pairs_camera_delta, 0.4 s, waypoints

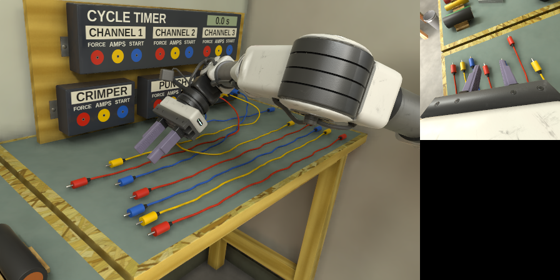R -125 23 690, -64 73 -24, -64 -34 69, 42. Base. Camera 378, 9 -92 -38

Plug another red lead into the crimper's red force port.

position x=-4 y=+42 z=-13 rotation rx=+0.5 ry=-7.4 rz=-3.0
